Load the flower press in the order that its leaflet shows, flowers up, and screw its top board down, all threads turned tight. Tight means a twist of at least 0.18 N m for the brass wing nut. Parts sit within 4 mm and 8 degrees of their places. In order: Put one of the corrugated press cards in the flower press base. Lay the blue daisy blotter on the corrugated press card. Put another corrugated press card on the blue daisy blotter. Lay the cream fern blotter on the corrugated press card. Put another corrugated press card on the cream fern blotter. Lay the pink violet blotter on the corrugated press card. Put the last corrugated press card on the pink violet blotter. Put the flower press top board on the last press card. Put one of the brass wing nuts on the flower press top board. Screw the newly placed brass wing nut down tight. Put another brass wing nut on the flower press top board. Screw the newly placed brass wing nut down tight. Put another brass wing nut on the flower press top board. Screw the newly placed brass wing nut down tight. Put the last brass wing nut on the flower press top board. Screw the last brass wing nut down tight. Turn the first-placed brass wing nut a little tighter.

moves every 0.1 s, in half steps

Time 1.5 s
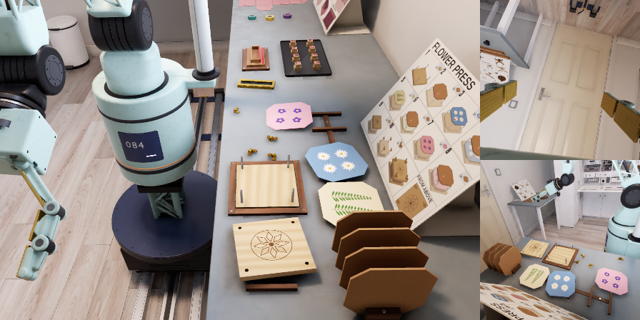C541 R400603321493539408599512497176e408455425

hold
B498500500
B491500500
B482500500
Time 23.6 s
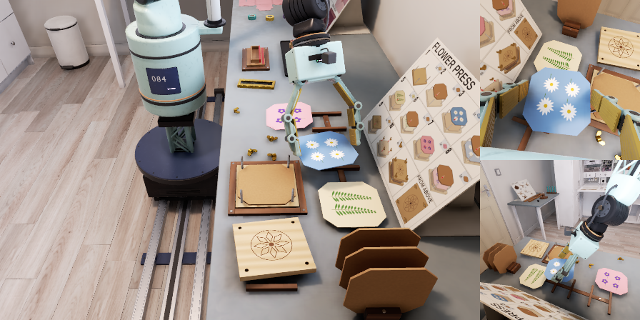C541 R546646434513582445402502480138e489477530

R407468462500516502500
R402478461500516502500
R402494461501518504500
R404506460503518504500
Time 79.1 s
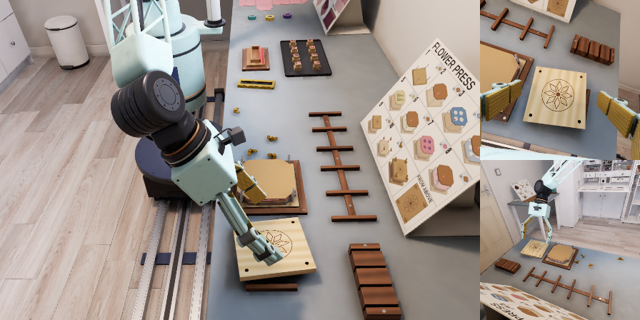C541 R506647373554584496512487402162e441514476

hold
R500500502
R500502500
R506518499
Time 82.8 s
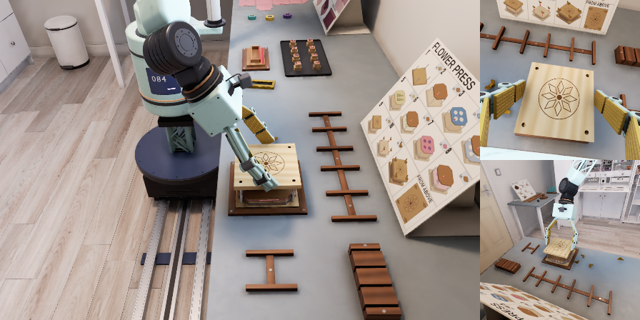C541 R509644420554584499499499400149e444486497

R498502502
hold
hold
R500508500
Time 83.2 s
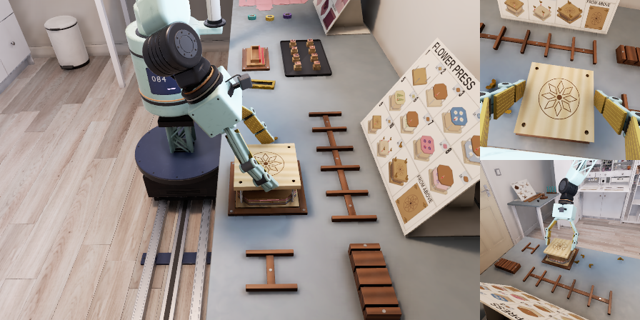C541 R509645420554584499499500400149e444486497

R500514500498500500500
R500514500
R500510500
R500508500
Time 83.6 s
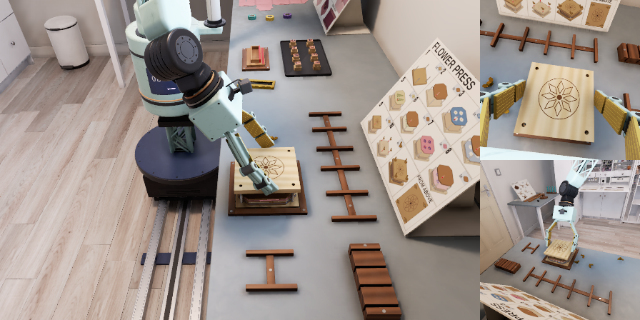C541 R509648420554584499499499400149e445487496

R500508500
R500506500
R500506500
hold
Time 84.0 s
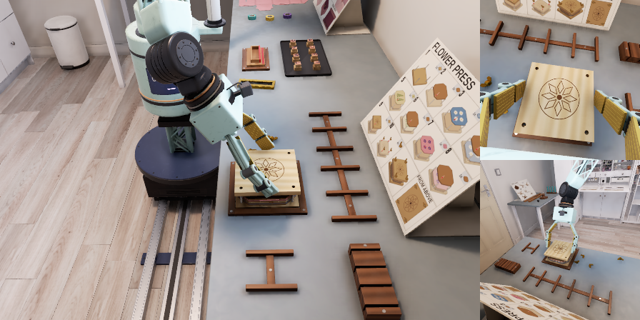C541 R509649420554584499499499400149e445488495

hold
hold
R500506500
R500512500
R500518500
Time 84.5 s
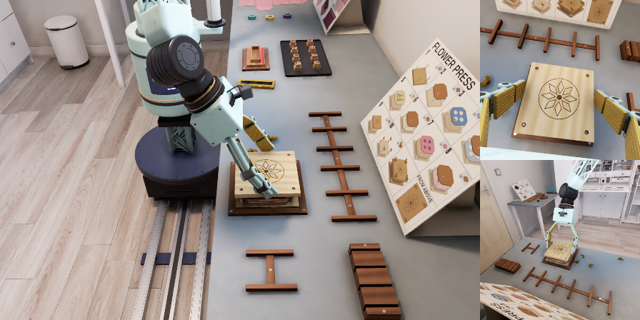C541 R509651420554584499499499400149e445489494

R498516500
R500512500
R500506500500500500513
hold
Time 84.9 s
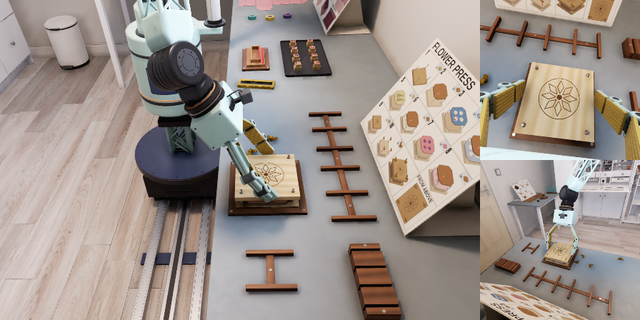C541 R509654420554584499499499400154e445491493

hold
hold
hold
hold
R501474506502498508500
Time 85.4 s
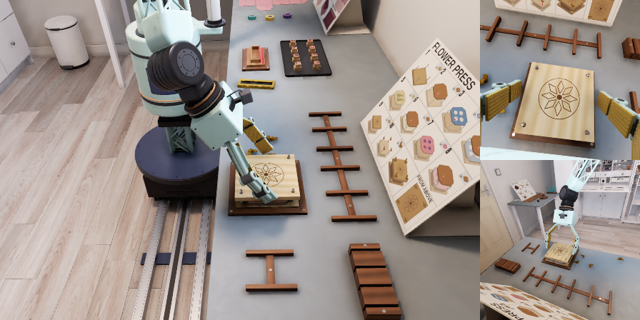C541 R509653420554584499499500400162e445491493

R501446514503496516500
R503422526503494524500
R506416531502494530500
R508410541503494534500
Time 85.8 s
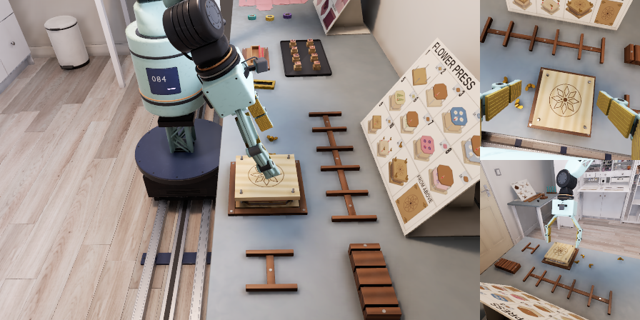C541 R510637426539592502503501400162e449480504

R510410549503494534500
R512418561503492536500
R516426570503492536460
R518440580503494536460
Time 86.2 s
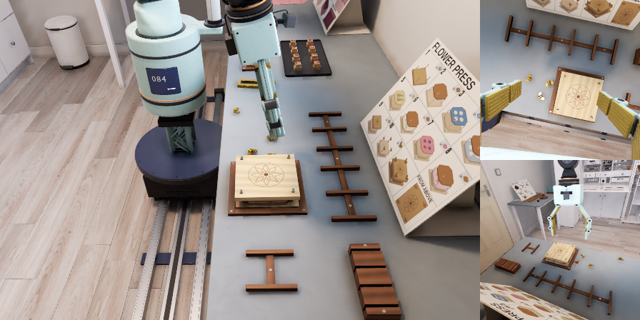C541 R513620439516599503507502400160e457468521

R518452590504494538460
R519468596502494540460
R520480600502494540460
R517496603502496540460
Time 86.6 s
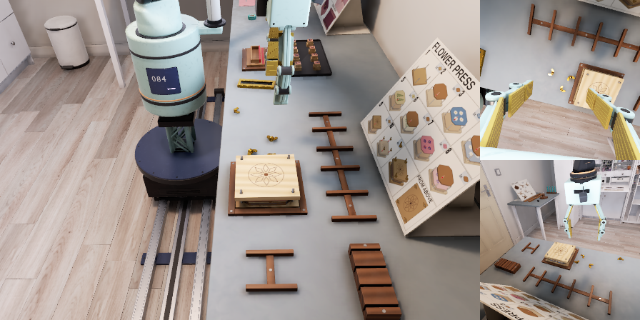C541 R516613460490599503509504401117e468462536

R513510604502496540460
R508524600500496541460
R503534597500496541460
R498544592498496541460
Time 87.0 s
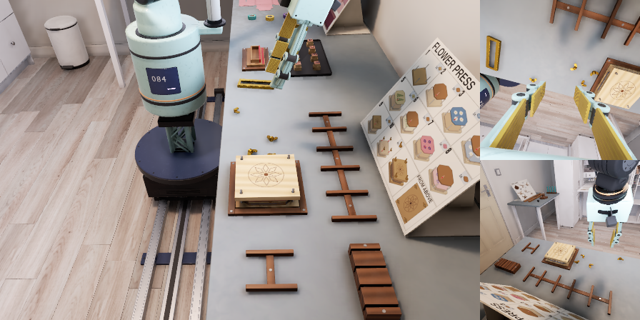C541 R517619481463593500511504401060e483464544

R491552587498496539500
R484560581498496539500
R476566572496496540500
R470574563494496540500
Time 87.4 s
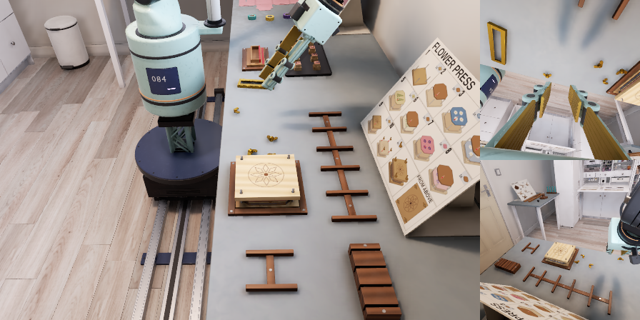C541 R513632498438579494513503401042e501474548

R460574555493496538500
R454576544493496538500
R450572535493496536500
R455562521494498530500
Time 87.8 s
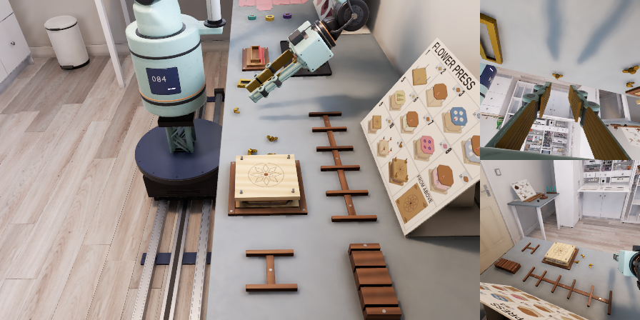C541 R503648506420559488515501401042e521492547

R462546514495498524500
R475530507497498515500
R487516505498498509500
hold
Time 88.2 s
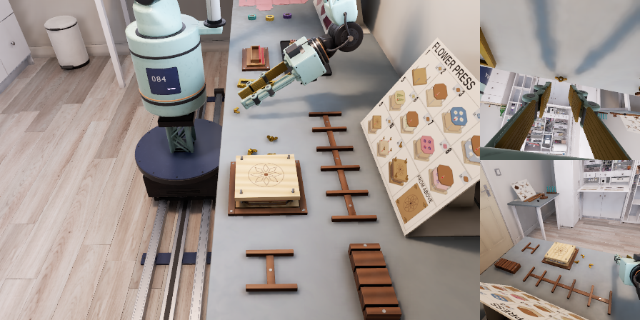C541 R498654508414549485517500401042e530504545

hold
hold
hold
R489510498
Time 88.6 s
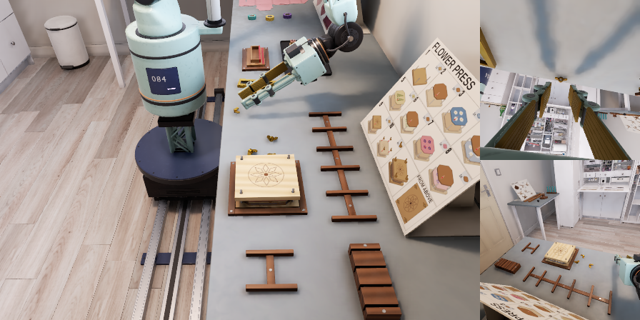C541 R498654508414550485517500401042e530504545

R481520498
R479526496
R481522498
R485516497
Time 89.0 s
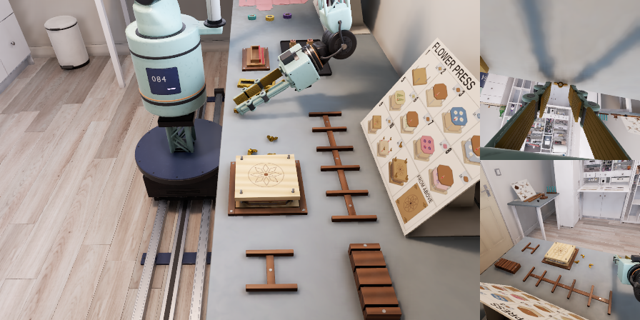C541 R494659507414549486516500401042e531507542

R492508500
R498504500
R498502500
hold
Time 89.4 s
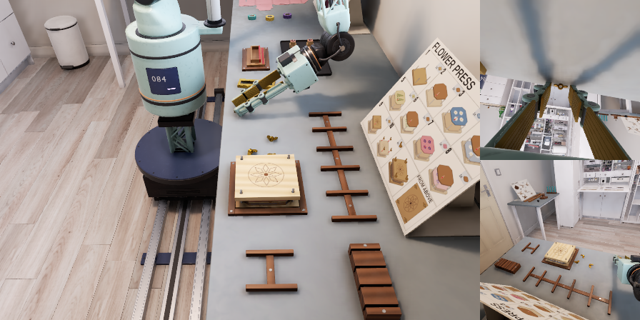C541 R493660507414550485517500401042e531507541

R500500500500500500483
hold
hold
hold
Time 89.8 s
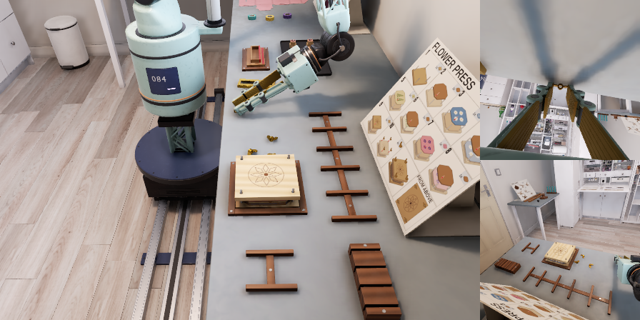C541 R493660507414550485517500401031e531507541

hold
R500500500500500500493
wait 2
R503488485506500491500
R508476470510500480500
R514474458514500471500
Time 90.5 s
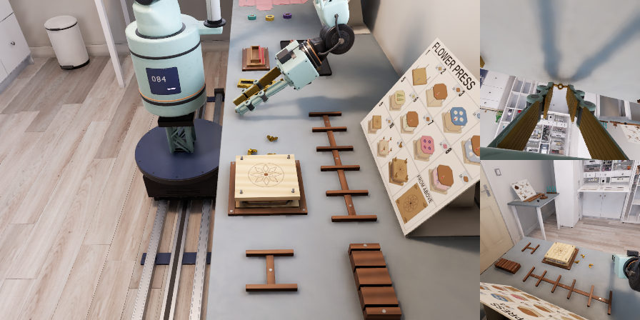C541 R494657503419558488517503402031e526502540

R518478449516498466500
R518478445516496466500
R519480443515496464500
R521484441515494464500
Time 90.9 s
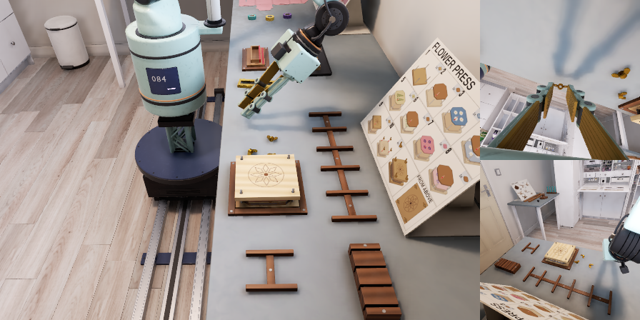C541 R499653491436577495521511403031e509488536

R519484441515494464500
R519484441513496463500
R521486441513496463500
R521488441513496463500
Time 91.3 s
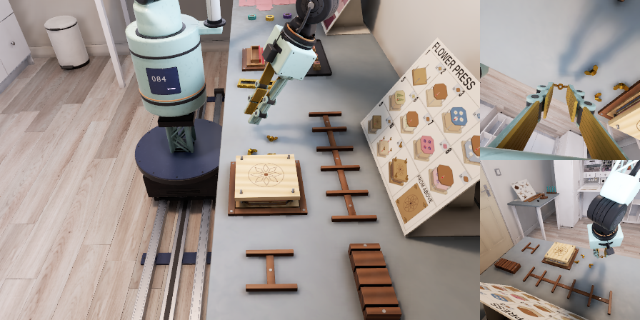C541 R503649478457590503528516405031e493480530

R520488439511496463500
R518488439510496461500
R520490439510496461500
R522488436510496461500
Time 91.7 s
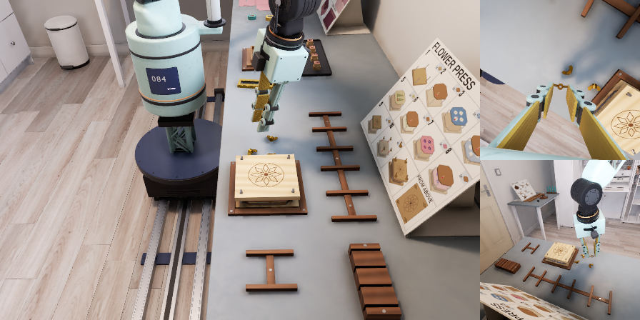C541 R508647465482598510535516408031e480477523

R522490436509496462500
R521492434508496460500
R521492434508496460500
R521494434508496460500
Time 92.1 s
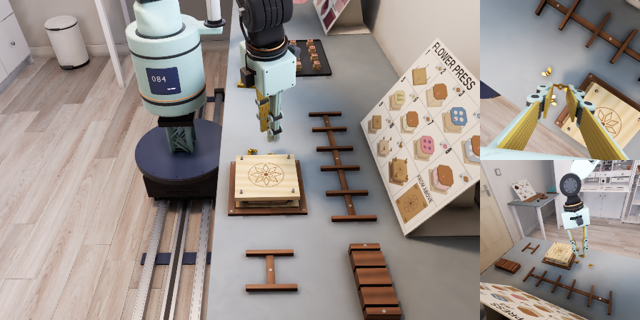C541 R512644451507598517543512410031e468479514

R522496436508496460500
R522498436508498460500
R522500438506498460500
R518502449505498464500
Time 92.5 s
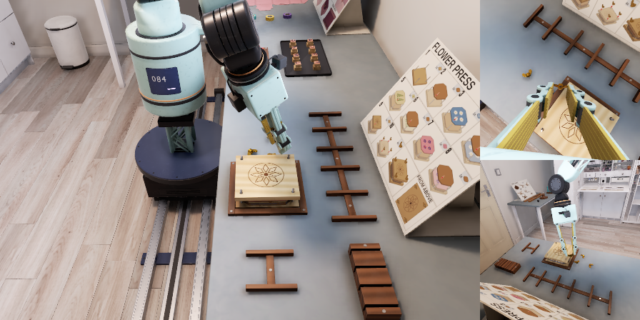C541 R517643437532592523548505412031e459486502

R513504463502498471500
R509504476500500480500
R505504487500502488500
R503502495501500494500
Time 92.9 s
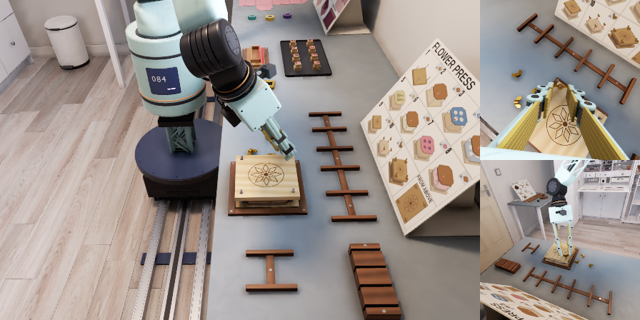C541 R518644432542587524549500413031e455491496

hold
R502502502
hold
hold
hold
